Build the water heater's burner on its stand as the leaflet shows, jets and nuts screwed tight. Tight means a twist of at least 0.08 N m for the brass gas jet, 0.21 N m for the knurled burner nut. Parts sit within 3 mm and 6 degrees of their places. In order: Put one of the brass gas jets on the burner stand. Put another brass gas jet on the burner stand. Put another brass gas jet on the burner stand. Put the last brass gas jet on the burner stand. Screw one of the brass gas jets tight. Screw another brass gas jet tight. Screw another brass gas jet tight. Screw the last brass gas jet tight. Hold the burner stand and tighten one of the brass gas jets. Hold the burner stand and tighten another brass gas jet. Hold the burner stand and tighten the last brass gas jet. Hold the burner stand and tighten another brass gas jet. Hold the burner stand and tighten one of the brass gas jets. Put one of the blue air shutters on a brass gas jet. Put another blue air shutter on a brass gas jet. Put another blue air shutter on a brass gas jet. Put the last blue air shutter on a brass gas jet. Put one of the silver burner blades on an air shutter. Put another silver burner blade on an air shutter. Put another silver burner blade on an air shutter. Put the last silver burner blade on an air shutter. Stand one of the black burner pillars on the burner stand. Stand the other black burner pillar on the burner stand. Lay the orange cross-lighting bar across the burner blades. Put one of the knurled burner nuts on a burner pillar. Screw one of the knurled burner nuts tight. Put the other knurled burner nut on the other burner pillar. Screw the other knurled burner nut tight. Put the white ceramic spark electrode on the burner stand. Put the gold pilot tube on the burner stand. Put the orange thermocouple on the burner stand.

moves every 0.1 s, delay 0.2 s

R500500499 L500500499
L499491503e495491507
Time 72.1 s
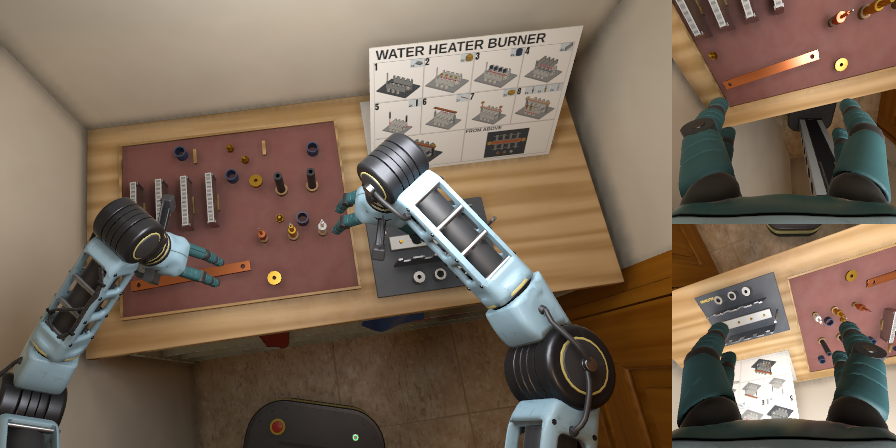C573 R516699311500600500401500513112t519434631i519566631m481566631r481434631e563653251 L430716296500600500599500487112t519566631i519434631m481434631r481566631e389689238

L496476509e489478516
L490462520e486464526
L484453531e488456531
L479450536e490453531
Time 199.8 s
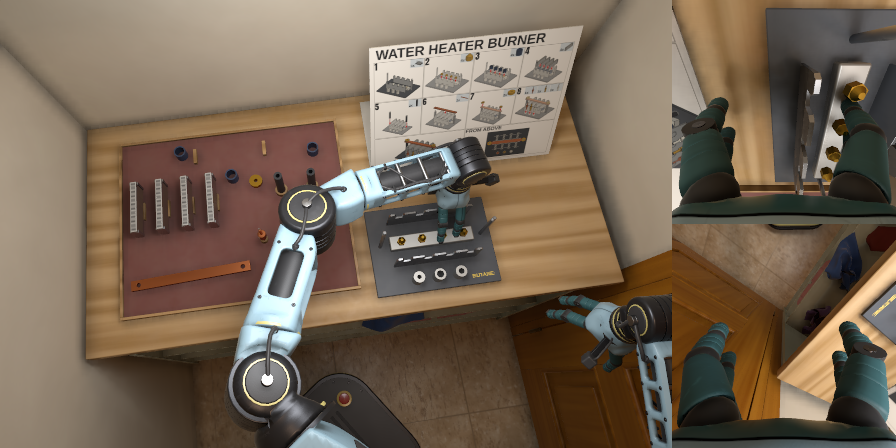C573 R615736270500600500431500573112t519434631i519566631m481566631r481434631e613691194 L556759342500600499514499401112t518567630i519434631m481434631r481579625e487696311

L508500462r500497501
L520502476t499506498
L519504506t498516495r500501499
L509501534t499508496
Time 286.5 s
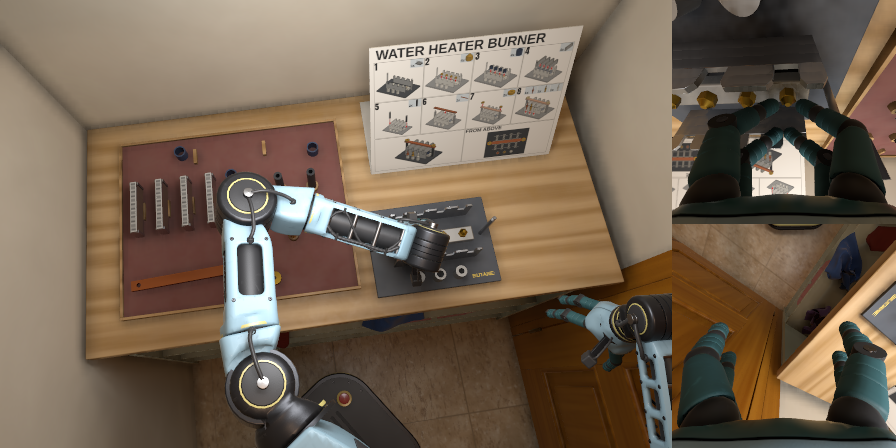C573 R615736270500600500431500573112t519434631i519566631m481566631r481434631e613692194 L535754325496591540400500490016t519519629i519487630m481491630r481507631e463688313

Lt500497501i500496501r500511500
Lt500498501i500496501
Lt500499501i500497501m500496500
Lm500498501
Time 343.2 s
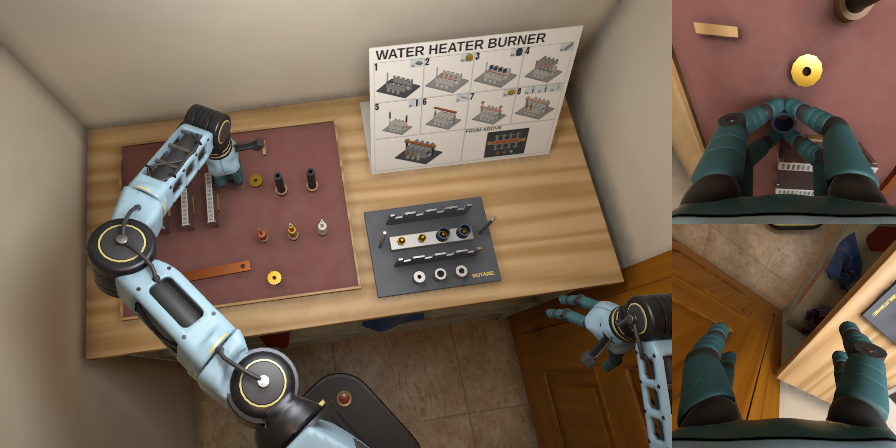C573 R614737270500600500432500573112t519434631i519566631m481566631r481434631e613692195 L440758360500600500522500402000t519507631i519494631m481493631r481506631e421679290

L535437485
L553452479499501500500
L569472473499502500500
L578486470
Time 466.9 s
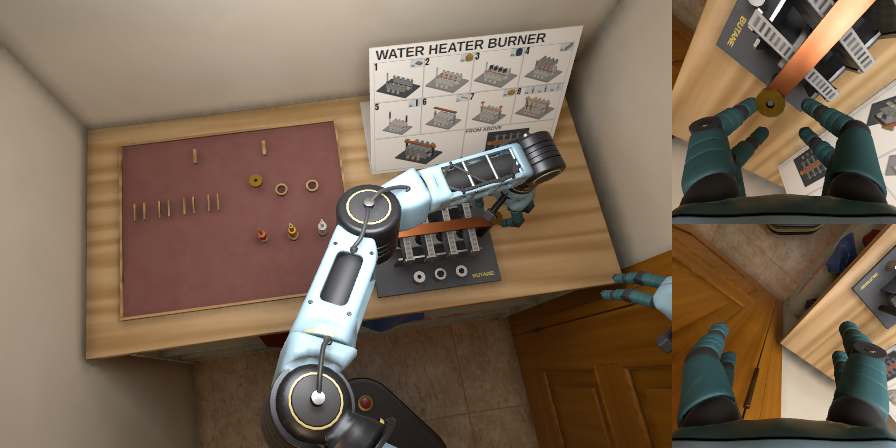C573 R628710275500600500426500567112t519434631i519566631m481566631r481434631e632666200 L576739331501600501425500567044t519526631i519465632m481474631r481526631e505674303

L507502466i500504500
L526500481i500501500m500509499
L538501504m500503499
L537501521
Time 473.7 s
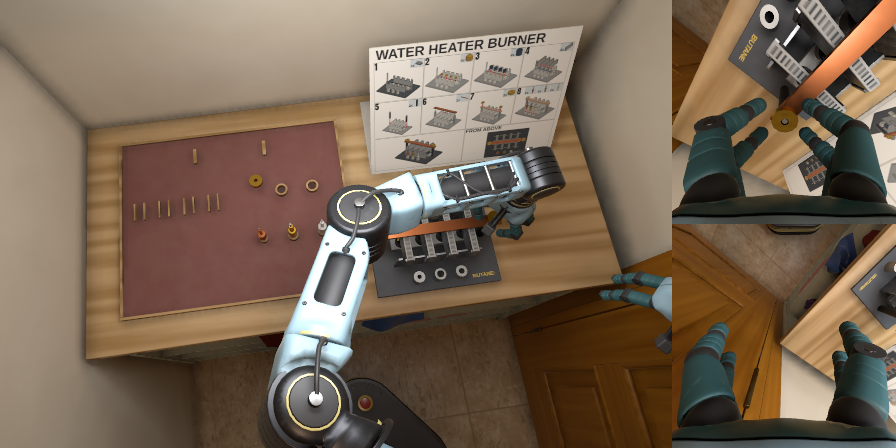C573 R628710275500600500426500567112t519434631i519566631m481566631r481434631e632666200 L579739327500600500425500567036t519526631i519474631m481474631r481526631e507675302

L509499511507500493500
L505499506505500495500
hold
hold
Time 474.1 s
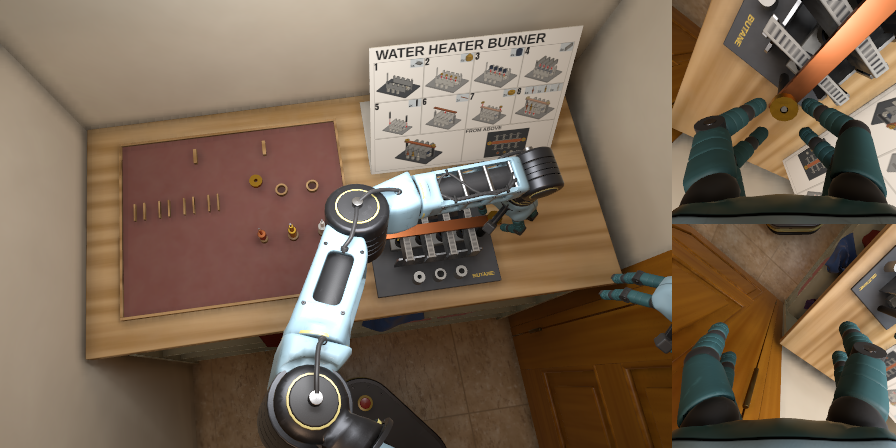C573 R628710276500600500426500567112t519434631i519566631m481566631r481434631e632666200 L582739330506600507426500567036t519526631i519474631m481474631r481526631e506675302

hold
Lt500494500i500505500m500505500r500494500
Lt500488500i500511500m500511500r500488500
Lt500489500i500511500m500511500r500488500
Lt500496498i500507498m500506498r500494498
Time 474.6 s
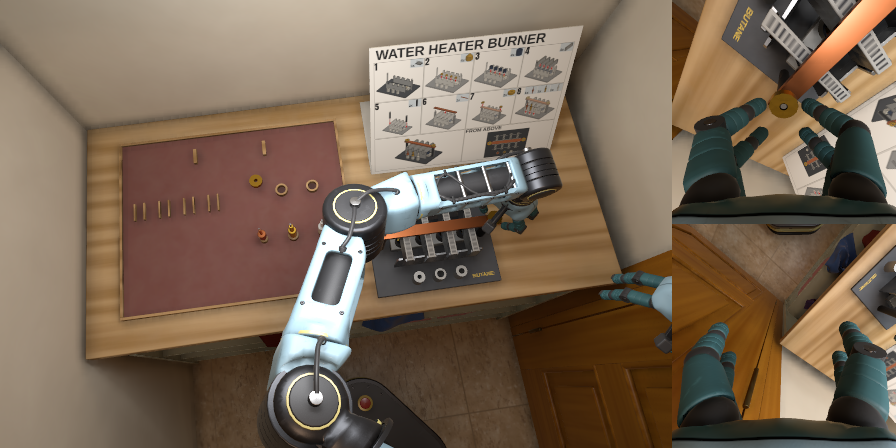C573 R628710276500600500426500567112t519434631i519566631m481566631r481434631e632666200 L582739331507599507425501567030t519523631i519476631m481476631r481523631e505675302

Lt500485492i500525488m500520490r500480489
Lt500474485i500539476m500532479r500468478
L500501499500501500500t500472484i500541473m500532478r500469478
L500500498500506500500t500469484i500543472m500526482r500475482
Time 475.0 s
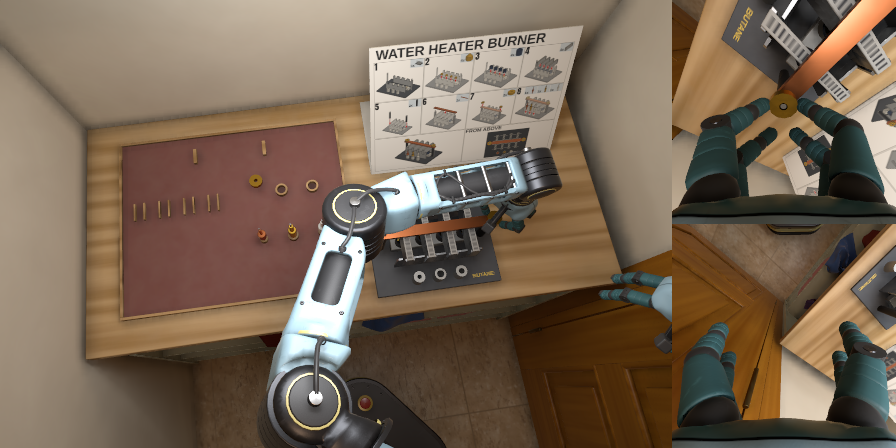C573 R628710276500600500426500567112t519434631i519566631m481566631r481434631e632666200 L582739331507599507426501567024t519520631i519479631m481488628r481511628e505675302

L501500498500512500500t500470485
L501500497500517500500
L501500497501519500500
L501500496501520500500
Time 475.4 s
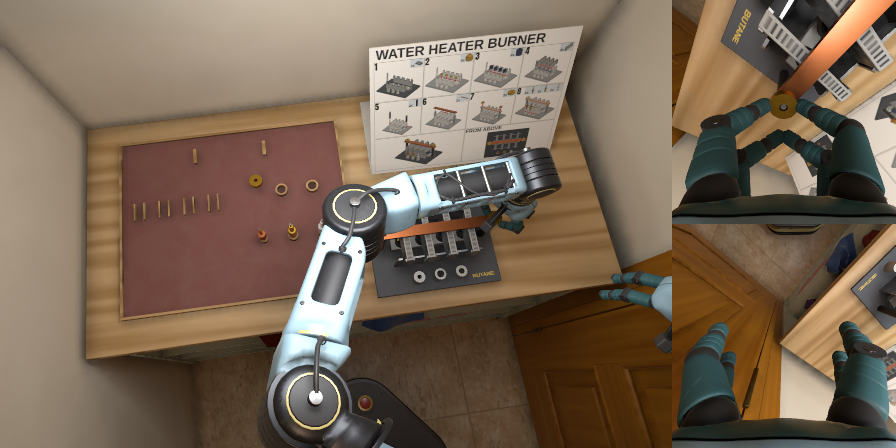C573 R628710276500600500426500567112t519434631i519566631m481566631r481434631e632666200 L582739330508599507429501571022t518518630i519480631m481495625r481504625e505675302

L501500496500520500500
L501500496500520500500
L501500496500519500500
L501500497501516500500
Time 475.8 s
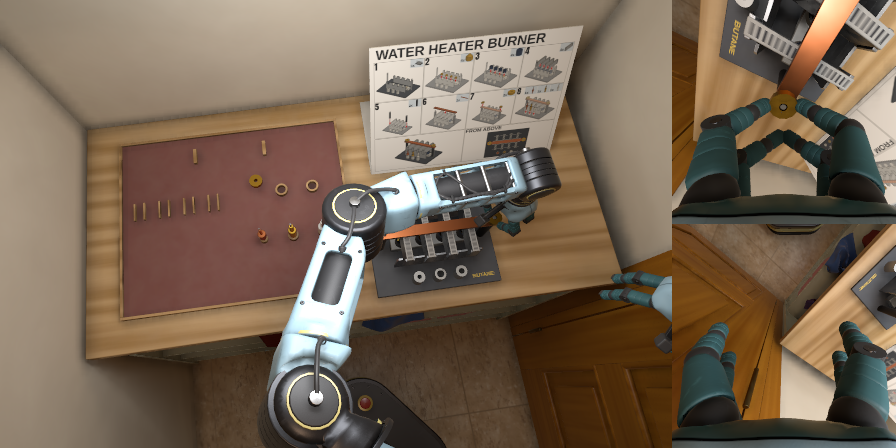C573 R628710276500600500426500567112t519434631i519566631m481566631r481434631e632666200 L582739330509599505446500584022t519518630i519480631m481495625r481504625e505675302

L500500497500512500500
L500500497500509500500
L500500498500508500500
L500500498500508501500
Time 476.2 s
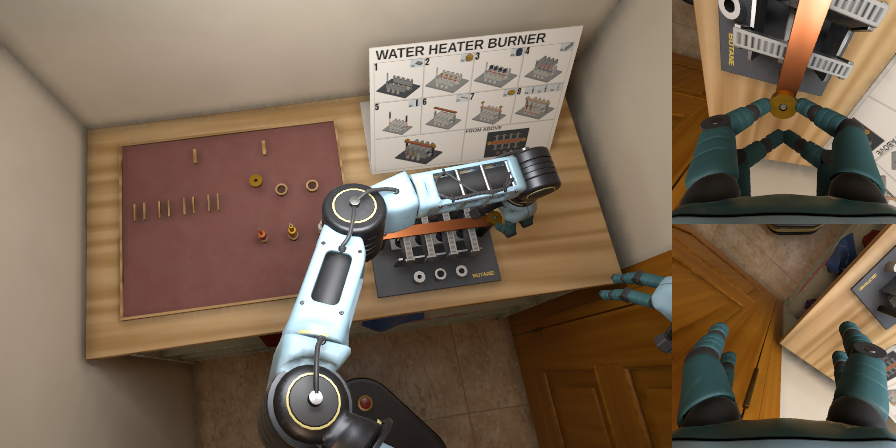C573 R628710276500600500426500567112t519434631i519566631m481566631r481434631e632666200 L583739329510599504462500592022t519518630i519480631m481495625r481504625e505675302

L500500498500507501500
hold
L500500498501503500500
hold
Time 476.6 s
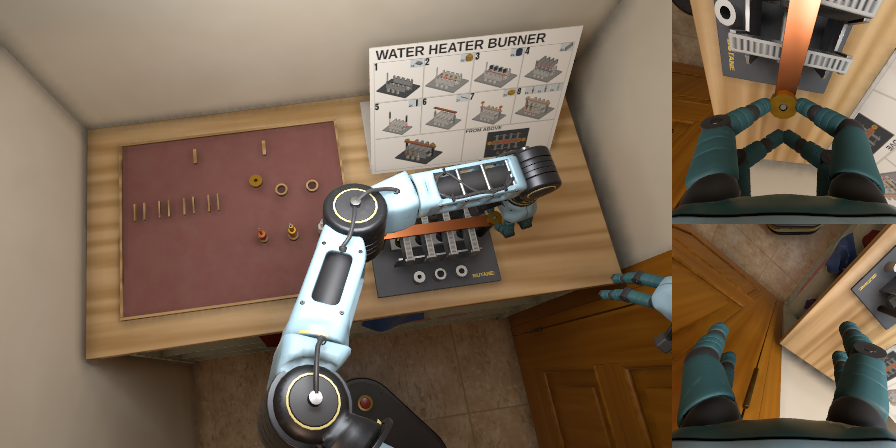C573 R628710276500600500426500567112t519434631i519566631m481566631r481434631e632666200 L583739329510599502470501595022t519518630i519480631m481495625r481504625e506675302

hold
hold
Lt499478491i500535481m500520488r500480488
Lt500492498i500513496m500507497r500493497
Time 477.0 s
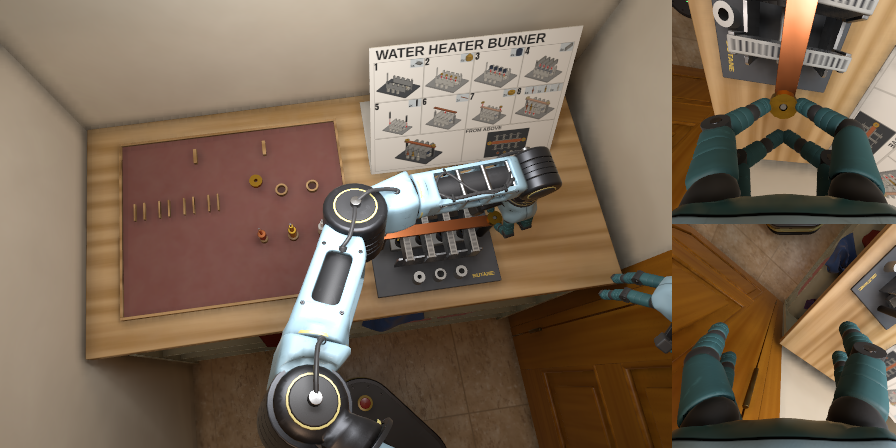C573 R628710276500600500426500567112t519434631i519566631m481566631r481434631e632666200 L583739329510599503471500596022t519519630i519480631m481494626r481505625e505675302

Lt500501500i500499500m500499500r500501500
L499500499t500503500i500497500m500497500r500503500
L499500499500501500500t500504500i500495500m500496500r500504500
Lt499506500i500494500m500488503r500512503
Li500497500m500486504r500515504
Lt499502501m500487504r500514504
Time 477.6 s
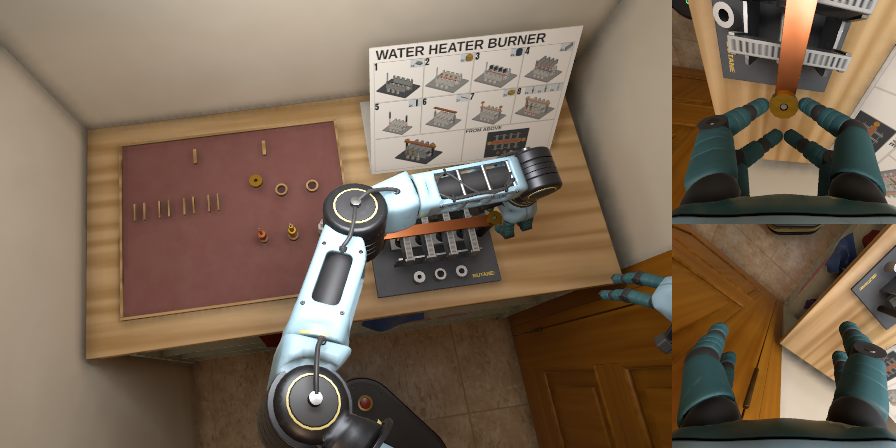C573 R628710276500600500426500567112t519434631i519566631m481566631r481434631e632666200 L583739328510599503472500596033t519524630i519475631m481489627r481510626e505675302

L499499499r500509503
L499492499m500495501r500505501e501493503
L500484499r500503501
L500479499
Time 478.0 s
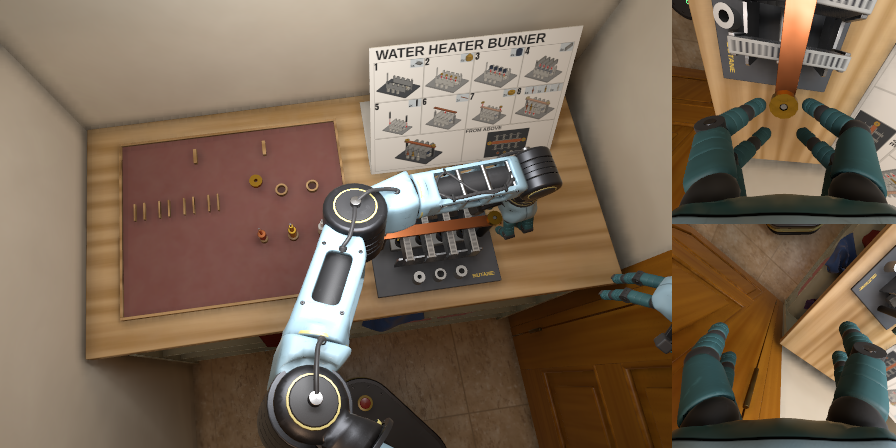C573 R628710276500600500426500567112t519434631i519566631m481566631r481434631e632666200 L583738328510599503472500596036t518526631i519474631m481476631r481524630e505675303

L500480499
L499487499
Lr500501500
L499498499
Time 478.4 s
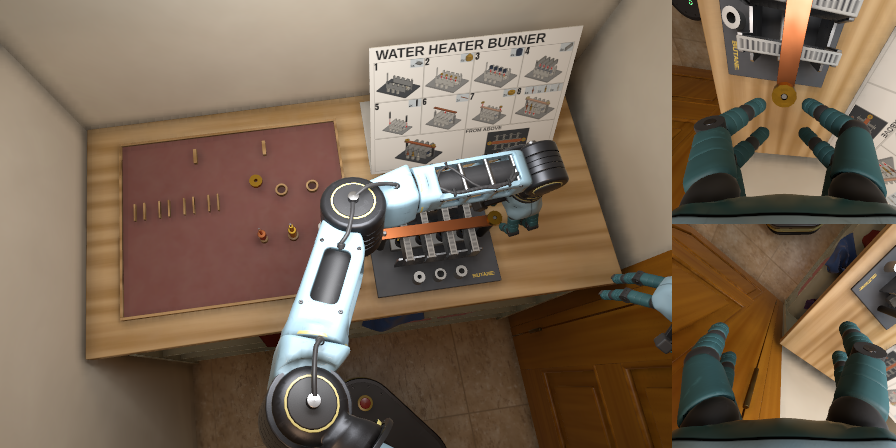C573 R628710276500600500426500567112t519434631i519566631m481566631r481434631e632666200 L583732328510599503472500596036t518526631i519474631m481475631r481525631e505672304

hold
hold
hold
L484494503500496500500t500495500i500510500m500504500r500490500
L467488507500492501500
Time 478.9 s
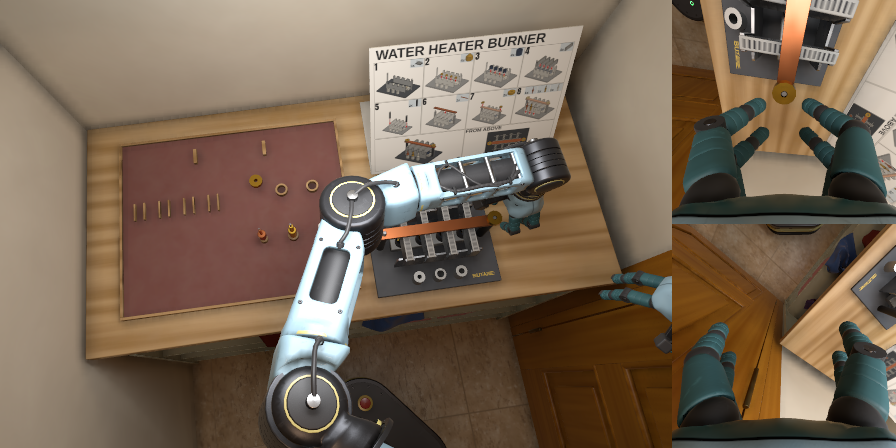C573 R628710276500600500426500567112t519434631i519566631m481566631r481434631e632666200 L583731328510599503472500596036t518526631i519474631m481475631r481526631e504671304

L445490513499486501500t500495500i500505500r500495500
L430497516499482501500t500494500i500504500m500504501r500496500
L421506518499480502500t500495500m500504501
L418511518499479502500m500504500
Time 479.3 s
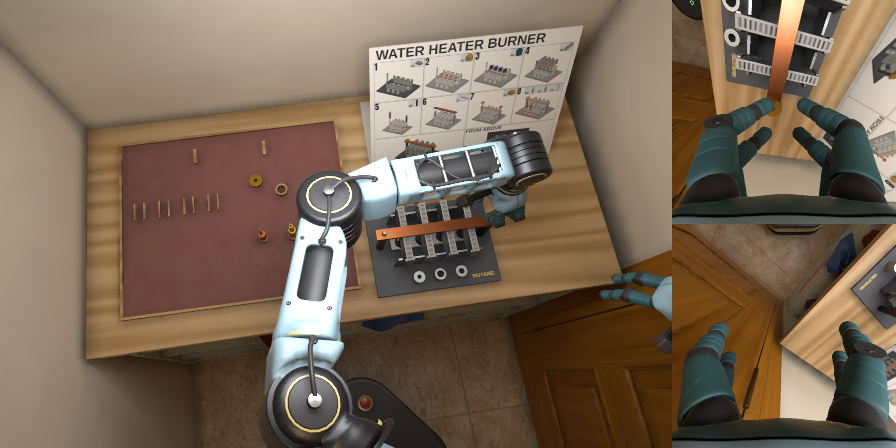C573 R628710276500600500426500567112t519434631i519566631m481566631r481434631e632666200 L572728331509600504463500593023t518521631i519482631m481478631r481518631e497670305

L418514518498479502500t500497499i500504499m500504499r500496499
L418516518498479502500t500499500i500501500m500502500r500499500
L418517519498479502500r500501500
L418517519498479502500i500499500m500501500
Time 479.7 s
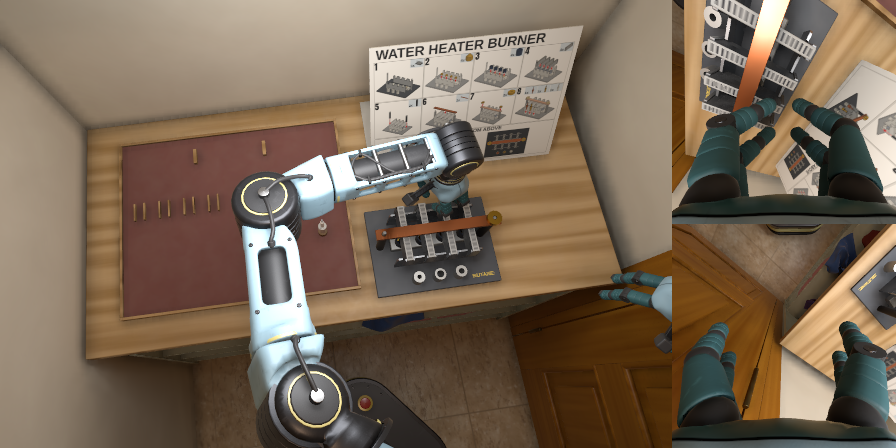C573 R628710276500600500426500567112t519434631i519566631m481566631r481434631e632666200 L546732337507600505443500582014t518516631i519485631m481483631r481515631e475669305

L418517519498479502500r500501500
L418518518498479502500i500499500
L418517518499479502500
L419517518499479502500
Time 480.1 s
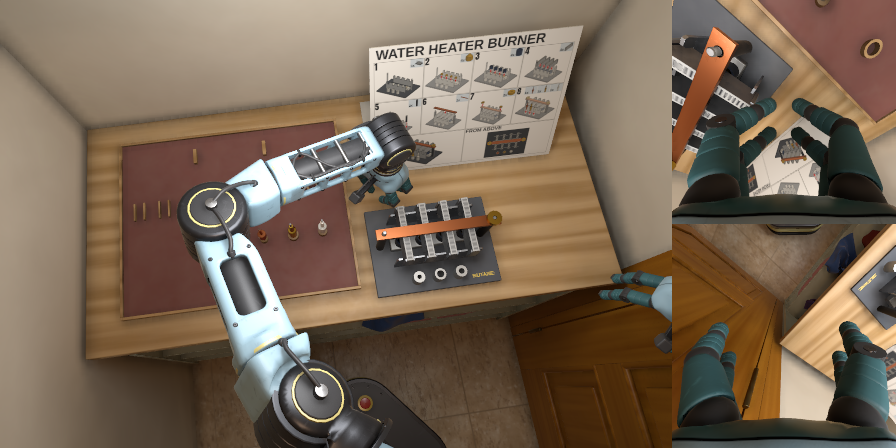C573 R628710276500600500426500567112t519434631i519566631m481566631r481434631e632666200 L516738344504600503423501564015t518516631i519484631m481484631r481516631e454664297

L419517518499479502500
L419518518498479501500
L419518519498479501500
L420519519499479501500
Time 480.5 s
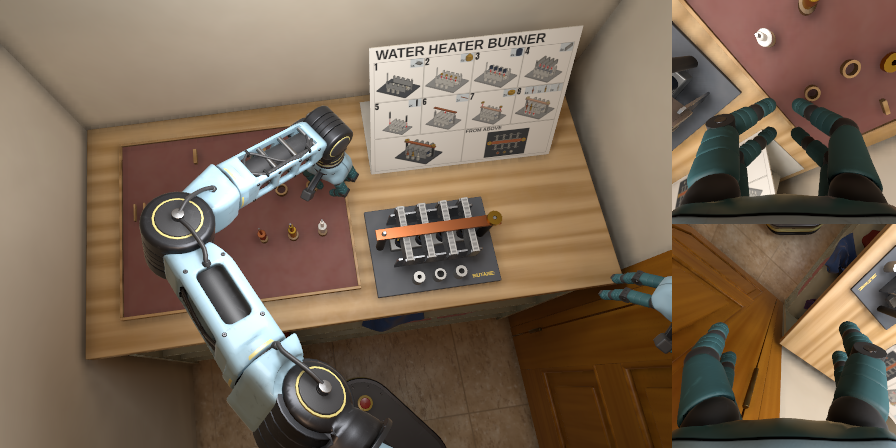C573 R628710276500600500426500567112t519434631i519566631m481566631r481434631e632666200 L490744349502600502410501544015t518516631i519484631m481484631r481516631e446659292

L424520517499481502500
L430521515499482502500
L444521512500486501500
L458520509500489501500
